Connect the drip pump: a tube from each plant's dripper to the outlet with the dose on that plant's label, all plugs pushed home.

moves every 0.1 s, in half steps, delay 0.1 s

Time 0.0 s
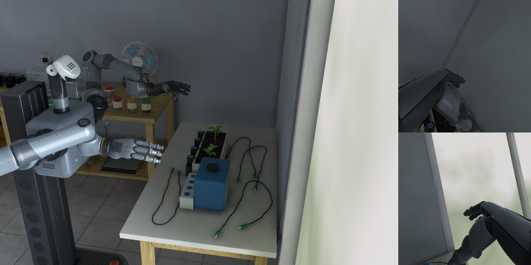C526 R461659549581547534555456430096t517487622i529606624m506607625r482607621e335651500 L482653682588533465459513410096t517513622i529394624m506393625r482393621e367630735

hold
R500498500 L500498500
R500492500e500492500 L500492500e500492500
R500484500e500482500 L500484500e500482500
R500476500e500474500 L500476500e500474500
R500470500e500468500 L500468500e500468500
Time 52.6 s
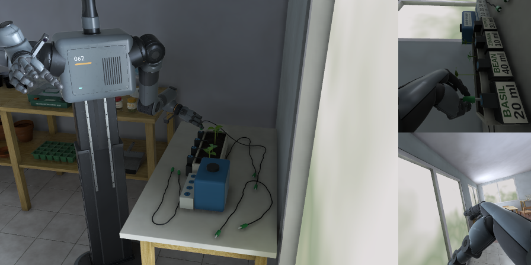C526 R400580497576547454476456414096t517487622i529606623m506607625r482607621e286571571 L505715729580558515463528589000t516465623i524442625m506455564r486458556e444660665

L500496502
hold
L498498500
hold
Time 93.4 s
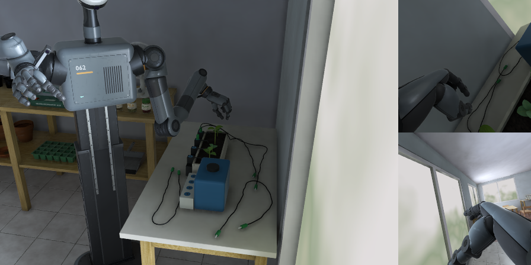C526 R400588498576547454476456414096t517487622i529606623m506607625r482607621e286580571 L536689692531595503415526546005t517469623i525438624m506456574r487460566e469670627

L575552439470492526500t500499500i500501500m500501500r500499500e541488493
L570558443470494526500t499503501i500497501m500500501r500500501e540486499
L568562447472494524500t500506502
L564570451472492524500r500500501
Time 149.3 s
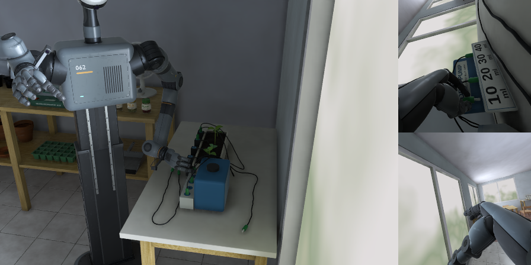C526 R400588498576547454476456414096t517487622i529606623m506607625r482607621e286580571 L495724631593535506483529594001t517465623i525441625m506455563r486457556e469643699

hold
L498502500494500498500
L498504500490500495500
L498504500492500495500
L500504502
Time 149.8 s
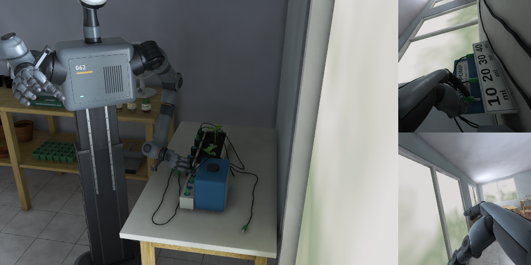C526 R400588498576547454476456414096t517487622i529606623m506607625r482607621e286580571 L495724631594534505483532593001t517465623i525441625m506455563r486457556e469644699

L500506500
L500506500
L500506500
L500508500
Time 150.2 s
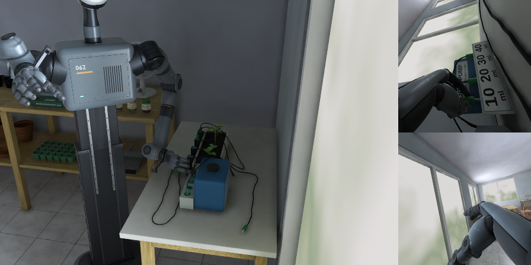C526 R400588498576547454476456414096t517487622i529606623m506607625r482607621e286580571 L495726631594533504484534593001t517465623i525441625m506455563r486457556e468645698

hold
hold
hold
hold
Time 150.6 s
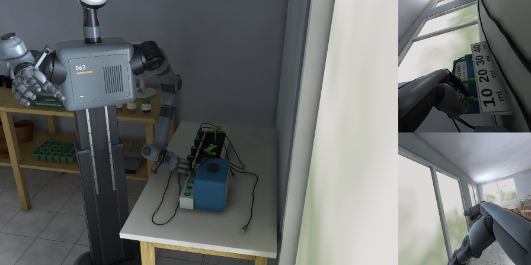C526 R400588498576547454476456414096t517487622i529606623m506607625r482607621e286580571 L494727631594533504484534593001t517465623i525440625m506455563r486457556e468646697

hold
L500506502
L500510502
L500510502t501492498i499510496
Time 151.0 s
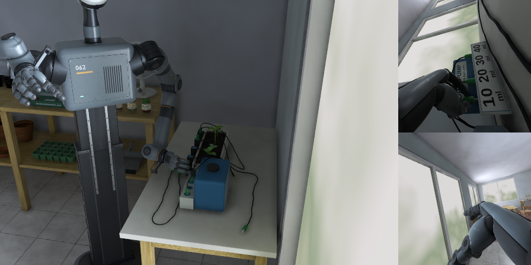C526 R400588498576547454476456414096t517487622i529606623m506607625r482607621e286580571 L494727631594533504484534593001t517465623i525440625m506455563r486457556e468646697

L500510502t502490497i499512495
L502510502500500502500t503489496i499514494
Lt504487496i499515494
Lt504485495i499517493
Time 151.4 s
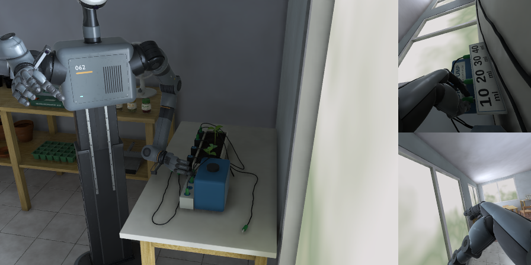C526 R400588498576547454476456414096t517487622i529606623m506607625r482607621e286580571 L494728631594533504484534593000t515464623i525441624m506455563r486457556e468647696

Lt504483494i498518492
hold
L500504500
L500506500t505484495
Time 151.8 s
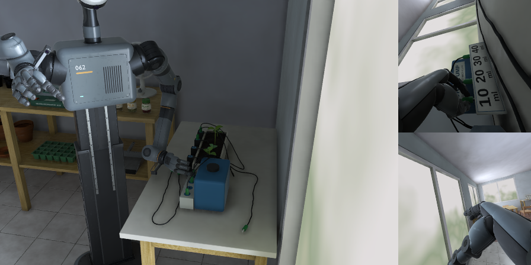C526 R400588498576547454476456414096t517487622i529606623m506607625r482607621e286580571 L494729631594533504484534593000t515464623i525441624m506455563r486457556e468647696

hold
hold
hold
L500504500t503492498i499509497
L500502500t500500499i500501500
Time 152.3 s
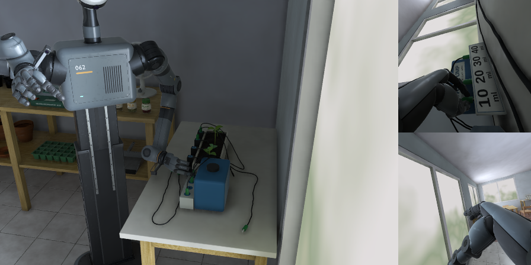C526 R400588498576547454476456414096t517487622i529606623m506607625r482607621e286580571 L494729631594533504484534593000t515463623i525441624m506455563r486457556e468647696

L500502500t500501500i500499500
Lt500502500i500499500
L500500500i500498499
Lt500502500
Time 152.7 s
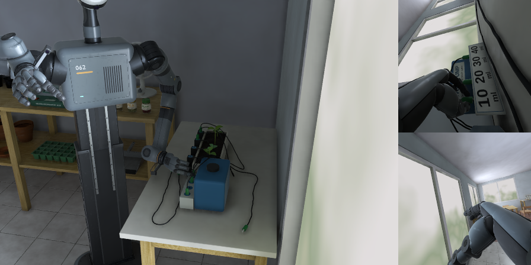C526 R400588498576547454476456414096t517487622i529606623m506607625r482607621e286580571 L494729631594533504484534593002t514465623i525439625m506455563r486457556e468647696

Li500498500
L500498498500500502500t501503500m500500501r500501501
L504490498499502510500t502503500i500500501m500501505r500501505
L508484501501502520500t502503500m500502507r500503506
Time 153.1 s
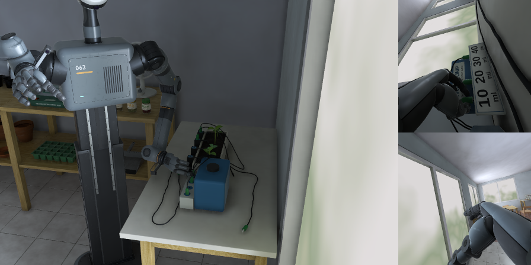C526 R400588498576547454476456414096t517487622i529606623m506607625r482607621e286580571 L494729631594534504484534593005t514467623i525437624m506455563r486457556e468647696

L508480501500500526500i500500501m500502507r500502507
L508480501500500526500t501498501i500502500m500500508r500501507
L508480501500502524500t501496501i500506500
L508482501500502522500
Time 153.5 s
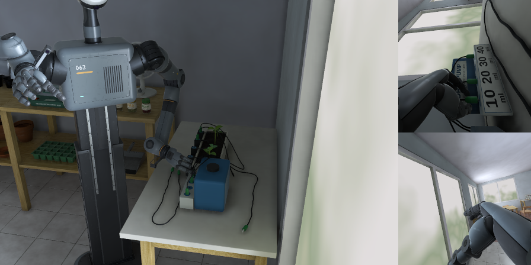C526 R400588498576547454476456414096t517487622i529606623m506607625r482607621e286580571 L495726631588547504479531593006t516470623i525437625m506457570r487460563e472639701

L506488498499500514500t500494500i499506500
Lt500494500i499506500
L500500500500500500500t500494500i499506500
Lt500494499i499505499
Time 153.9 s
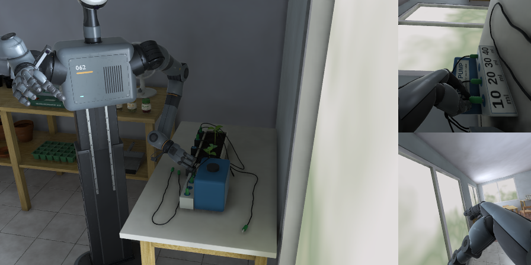C526 R400588498576547454476456414096t517487622i529606623m506607625r482607621e286580571 L496723631581559504475528593000t517464624i524444625m506456575r487459567e476633703

L500508502t501493498i499509497m500500499r500500499
L500514502t502484494i499518493m500500497r500500497
L500520504t504477490i498525488
L500524506t505473488i498530484m500500497r500500497
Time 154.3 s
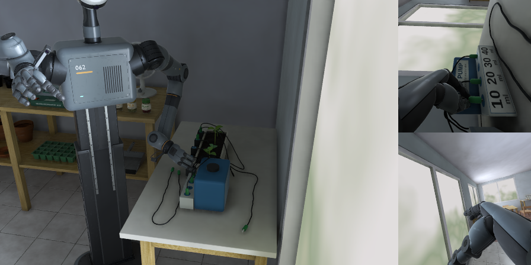C526 R400588498576547454476456414096t517487622i529606623m506607625r482607621e286580571 L496724630581558503476529593000t516460623i524446626m506456574r487459566e476634703

L499528510t506472487i497533482m500500497r500500497
L497532514t506473487i497533481m500500497r500500497
L497530514t507475487m500500497r500500497
Lm500500497r500500497
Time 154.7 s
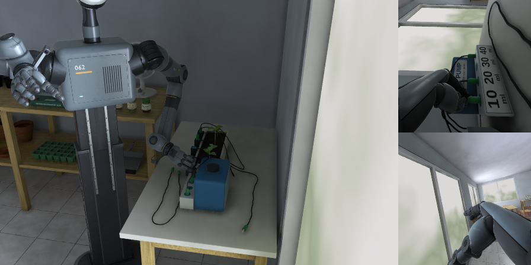C526 R399588498576547454476456414096t517487622i529606623m506607625r482607621e286580571 L497726630582557503476530592000t513455622i524446626m506456571r487459562e475636702

L495524512m500500497
Lm500500497r500499497
Lt507477488m500500497
L495518512t507480491i498531484m500500497
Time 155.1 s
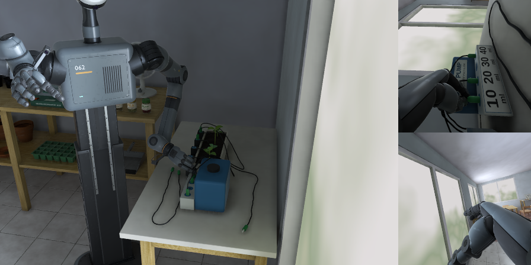C526 R399588497576547454476456414096t517487622i529606623m506607625r482607621e286580571 L497726630582557502476531592000t513453621i524445626m506456567r487459559e475636702

L500510506t507483492i498529485m500499498r500499499
L502504502t506484493i498528487
L504496498t506485493i498527487r500499499
L504496498i498526488
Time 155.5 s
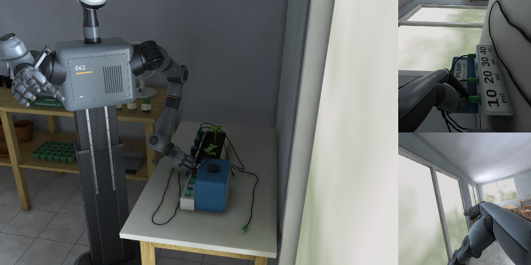C526 R400588497576547455476456414096t517487622i529606623m506607625r482607621e286580571 L497726629582558503476530592000t513453621i524446626m506455564r487458557e476636702

L502496498t506485494i498525489
Lt505486494i498523489
hold
Lt505484494i498523489
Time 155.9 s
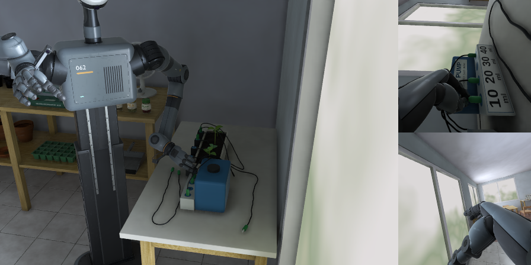C526 R400588498576547455476456414096t517487622i529606623m506607625r482607621e286580571 L498725629581558504475528593000t514455622i524447626m506455564r486457556e476635702

hold
L498496502
hold
hold
L498498500
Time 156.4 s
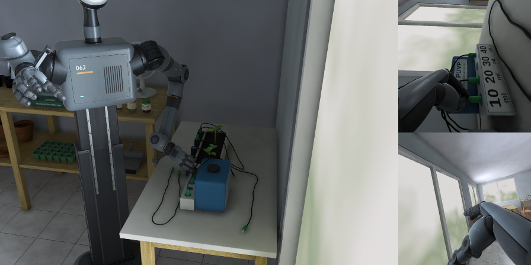C526 R400588498576547454476456414096t517487622i529606623m506607625r482607621e286580571 L498725629581558504476528593000t514454622i524448625m506455564r486457556e476635702

L498502500t505490496i499517492m500501501r500500501
L498502500502500502500t504504500i500503498m500501505r500501505
Lt503517502i501487501m500500507r500502506
L494500502499500508500t502519501i501486499m500499507r500501505
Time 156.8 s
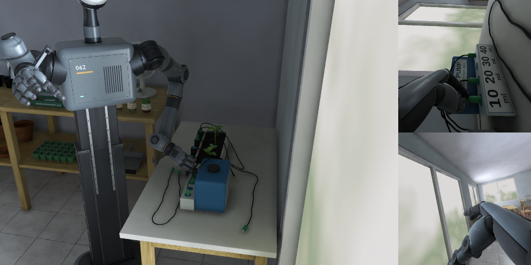C526 R400588498576547454476456414096t517487622i529606623m506607625r482607621e286580571 L498725629581558504476528593000t515456622i524448625m506456565r487458558e476635702

L488498499499500514500t502518501i502483499m500500506r500500506
L482492499499500516500t501509500i501492499m500501505r500501505
L476484498499502518500t500502500i500497500
L470474498497500520500i500501501
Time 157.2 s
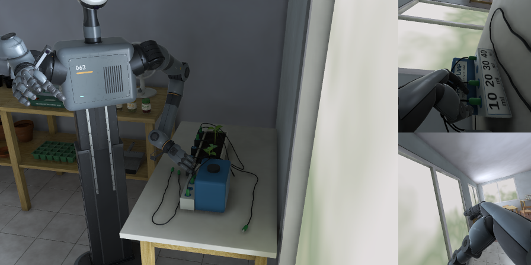C526 R400588498576547454476456414096t517487622i529606623m506607625r482607621e286580571 L495725629576565503473526593016t517476624i525432624m506456574r487459565e477633703

L470470496497500518500
L480480497499500512500
hold
L500498500
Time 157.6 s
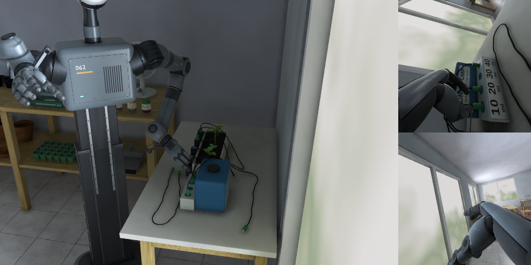C526 R400588498576547454476456414096t517487622i529606623m506607625r482607621e286580571 L489720628567574502470524592014t517475623i525432625m506456575r487460567e478627706

hold
L500498500500498498500
L494486498501492492500
L486470493503486488500
L481452485505478484500
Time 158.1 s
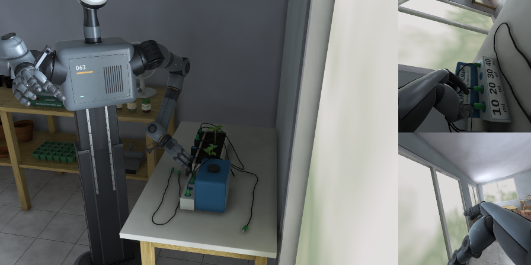C526 R400588498576547454476456414096t517487622i529606623m506607625r482607621e286580571 L489719628569572504469525592014t517475623i525432625m506456575r487460567e477628706

L478438476509472481500
L480432472512470479500
L486434469510470479500
L495438462510468479500
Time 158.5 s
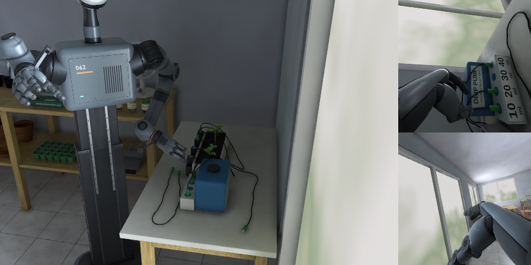C526 R400588498576547454476456414096t517487622i529606623m506607625r482607621e286580571 L485708625575564519457524587014t517475623i525432625m506456575r487460567e463635706

L503440456509468481500t500498500i500503500
L514444451507468490500t500497500i499504499e454570442
L524448448504470500500t501491498i499510497m500500498r500500498e463568435
L536458443499470510500t500499500i500502500m500500499r500499500
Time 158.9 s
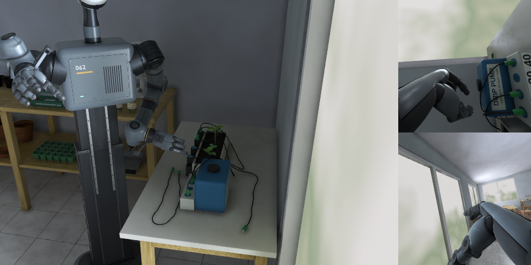C526 R400588498576547454476456414096t517487622i529606623m506607625r482607621e286580571 L485694617576551541442526577013t517474623i525434625m506456575r487460567e450649697

L544468443497470518500t500495499i499505499m500500499r500500499
L550474444492476525500t499502501i500496501m500500501r500500501e488554415
L554482446488484529500e520546423
L558490446486490533500e527538428
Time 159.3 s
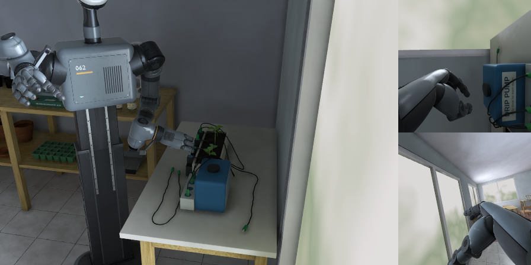C526 R400588498576547454476456414096t517487622i529606623m506607625r482607621e286580571 L494686604557560556422518560004t517469623i525440624m506456574r487460566e444663680

L560498450486492533500e533532430
L560504452484492533500t500501500e541526433
L562508452484492533500e551520436
L562512454483492535500e560512442
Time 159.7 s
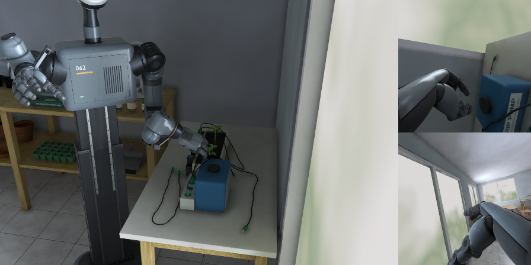C526 R400588498576547454476456414096t517487622i529606623m506607625r482607621e286580571 L504686594538575554415506553008t517471623i525436625m506456575r487460567e452670664

L561516456485494535500e566504449
L561520458486496533500e550502450
L563522461483496535500e532502446
L561526460483498535500
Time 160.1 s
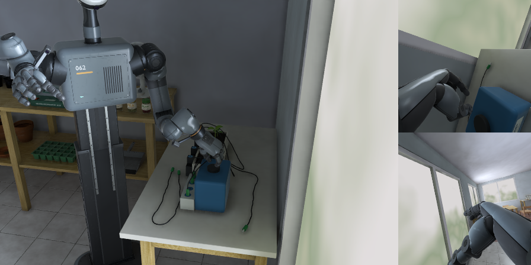C526 R400588498576547454476456414096t517487622i529606623m506607625r482607621e286580571 L517689584514587547413489547009t516471623i525436625m506456575r487460567e464672652

L559530462484500533500
L559534464484508529500
L559538466480516525500
L556540468475510518500
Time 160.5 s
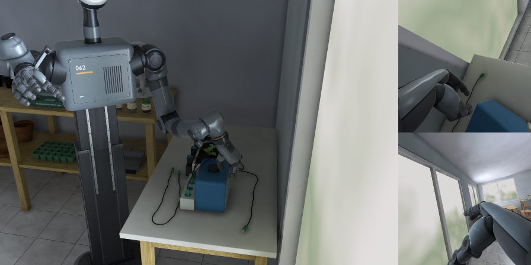C526 R400588498576547454476456414096t517487622i529606623m506607625r482607621e286580571 L530697575488593535418471550009t516471623i525436625m506456575r487460567e470671641

L556542472469498514500
L554546476465490511500
L550550478465488511500
L547554481465484509500
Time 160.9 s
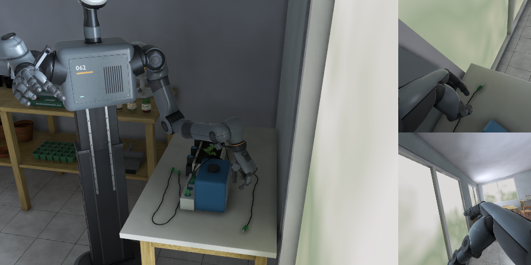C526 R400588498576547454476456414096t517487622i529606623m506607625r482607621e286580571 L542706568476596515423472557009t516471623i525436625m506456575r487460567e474670637

L545558483465482507500
L539564485467482508500e509498511
L535568491467482508500e513498515
L528572498467480508500e503500508
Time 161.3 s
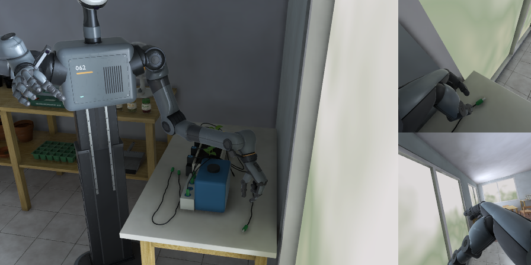C526 R400588498576547454476456414096t517487622i529606623m506607625r482607621e286580571 L550716563469595491419479554009t516471623i525436625m506456575r487460567e476670635

L522574504467480508500
L509568509471484508500
L501558512477486506500
L497540510484490505500
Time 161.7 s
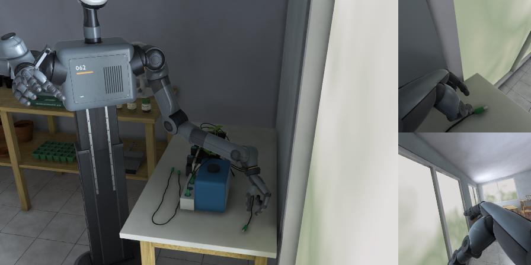C526 R400588498576547454476456414096t517487622i529606623m506607625r482607621e286580571 L556732562466586462413485546009t516471623i525436625m506456575r487460567e476669636

L497524508490492503500
hold
hold
hold
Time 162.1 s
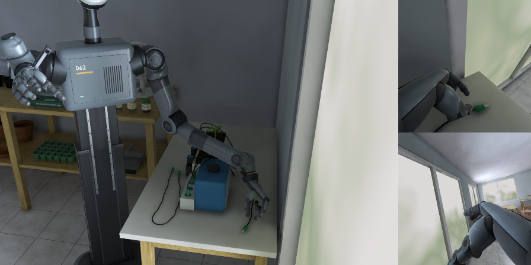C526 R400588498576547454476456414096t517487622i529606623m506607625r482607621e286580571 L556738563466581453410487542009t516471623i525436625m506456575r487460567e475670637

hold
hold
L491502491e498502506
L481504485500498502500e495502510
L477508482500496502500e492502505
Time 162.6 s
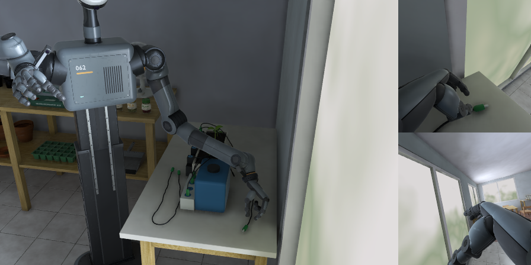C526 R400588498576547454476456414096t517487622i529606623m506607625r482607621e286580571 L555738562466581453410487542009t516471623i525436625m506456575r487460567e475670637

L479514482502496502500e496500504
L481520487e502500504
L489522491502498502500e504500498
L492524493502496504500e503500492
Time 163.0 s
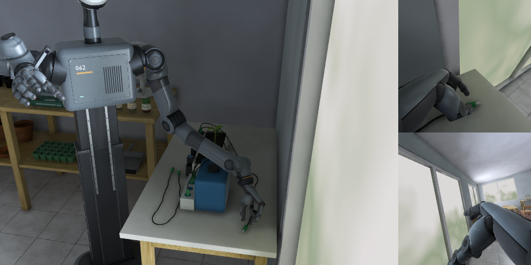C526 R400588498576547454476456414096t517487622i529606623m506607625r482607621e286580571 L550741559466581453409485540009t516471623i525436625m506456575r487460567e475670638

L496520496e503498490
L498516498
L500512498500498500500
L500510500
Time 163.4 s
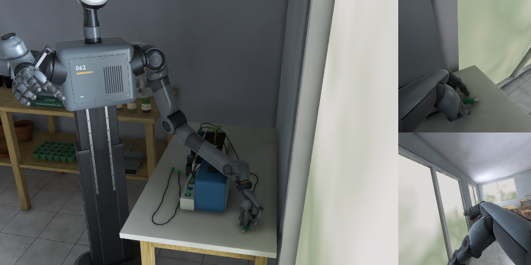C526 R400588498576547454476456414096t517487622i529606623m506607625r482607621e286580571 L549745558465581453409483538009t516471623i525436625m506456575r487460567e475670636

L500506500
hold
hold
Lt500497500i500501500
L500500500502500502500t501495500i500503500
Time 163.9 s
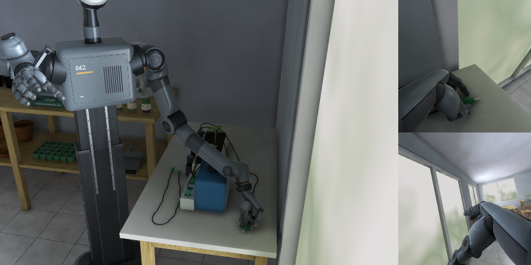C526 R400588498576547454476456414096t517487622i529606623m506607625r482607621e286580571 L550747558466581453409483537009t516471623i525436624m506456575r487460567e476670636

Lt500495500
Lt500496500i500503500
Lt500496500i500503500
Lt500501500i500504500
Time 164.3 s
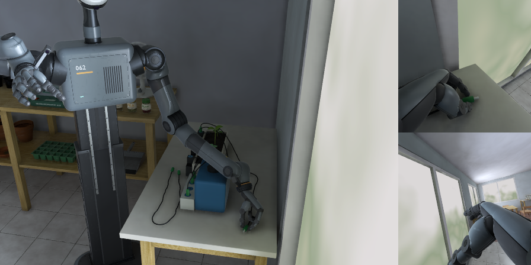C526 R400588498576547454476456414096t517487622i529606623m506607625r482607621e286580571 L550746558465581453409482537003t517467623i525439624m506456575r487460567e476669635

Lt500497499i500502499
Lt501493498i500506498m500500498r500500498
Lt501487496i499509496m500500497r500500497
L500494500
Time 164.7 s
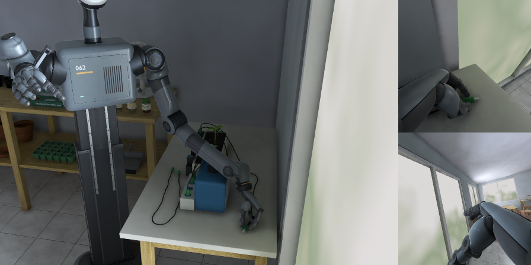C526 R400588498576547454476456414096t517487622i529606623m506607625r482607621e286580571 L549746558465581453409482537002t517467624i525440625m506456575r487460567e476670635

L500486502i499509497m500500497r500500497
L500474502t503490497i499509497m500500497r500500497
L500462500m500500497
L500460500m500500497r500500497
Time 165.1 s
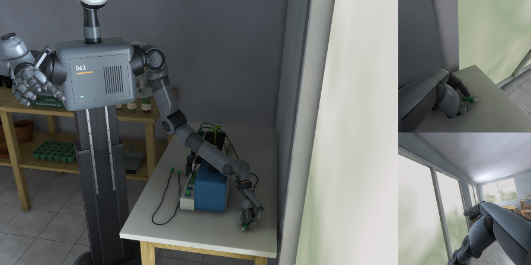C526 R400588498576547454476456414096t517487622i529606623m506607625r482607621e286580571 L550744558465581453409482537000t515464623i525441624m506456571r487460562e475670637

L498464500
L500478500m500500497r500499497
hold
Lm500500497r500499498
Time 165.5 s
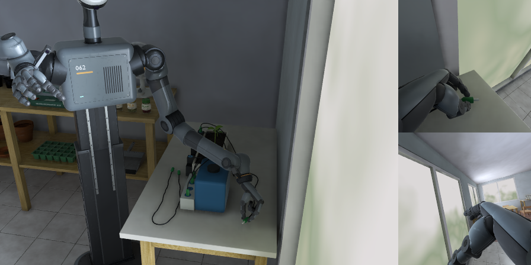C526 R400588498576547454476456414096t517487622i529606623m506607625r482607621e286580571 L549737558465581453409482537000t515464623i525441624m506456568r487460560e473670639

hold
L500498500t504488496i499512495m500499498r500499499
L502488496508504499500t505483494i499516493
L505476490518506495500i499517493r500499499
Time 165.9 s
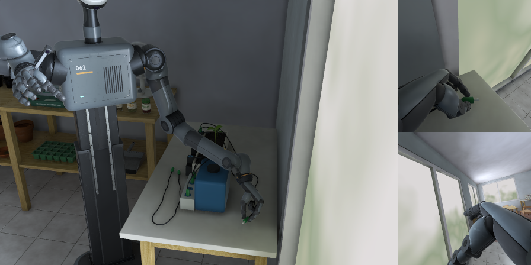C526 R400588498576547454476456414096t517487622i529606623m506607625r482607621e286580571 L549737558465581453409482537000t515464623i525441624m506456565r487458557e473670639

L509456485527508494500t505483494
L509442485533510494500
L507428488537510493500
L502422496537510493500
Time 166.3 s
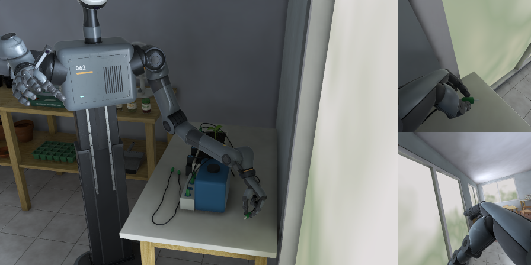C526 R400588498576547454476456414096t517487622i529606623m506607625r482607621e286580571 L551730556466588467410479538000t515464623i525442624m506455564r486457556e477669636

L495420510537512493500
L488424521537512493500
L480430533535510487500
L473436540534508480500
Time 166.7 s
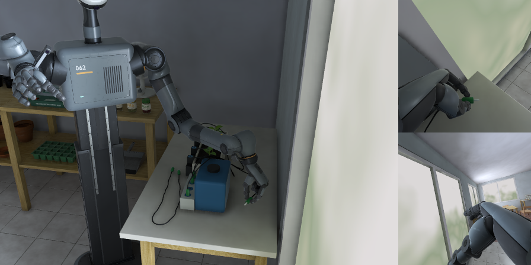C526 R400588498576547454476456414096t517487622i529606623m506607625r482607621e286580571 L551714557469595495412474539000t515464623i525442624m506455564r486457556e482667634

L468446550532506476500
L464452555530506476500
L462460557528506474500
L459464561528506472500
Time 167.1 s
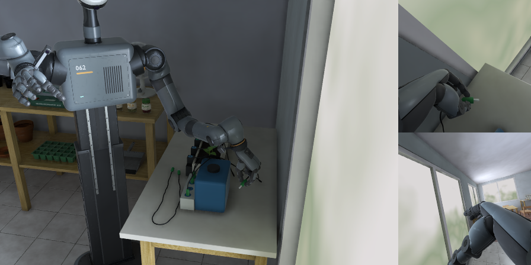C526 R400588498576547454476456414096t517487622i529606623m506607625r482607621e286580571 L545699569487597522410479537000t515464623i525442624m506455564r486457556e481668640

L459470565524504470500
L457474567520504467500
L457480567518504467500
L457484569519504465500e482486581
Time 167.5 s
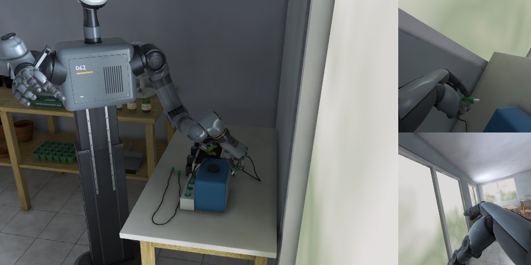C526 R400588498576547455476456414096t517487622i529606623m506607625r482607621e286580571 L539692581507593537408492538000t515464623i525442624m506455564r486457556e477668653

L457486569519504465500e484480583
L457488569516504467500e482476579
L459492569518506469500e484470577
L459494571522510472500t506482494
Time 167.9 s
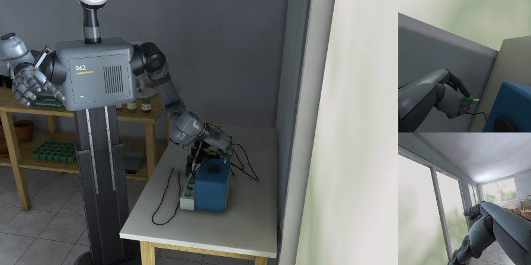C526 R400588498576547455476456414096t517487622i529606623m506607625r482607621e286580571 L529688597534581548410513542000t515464623i525442624m506455564r486457556e473664671

L459496571526514474500
L459498571528516476500
L459502571528516478500
L461504571528518480500e503438564
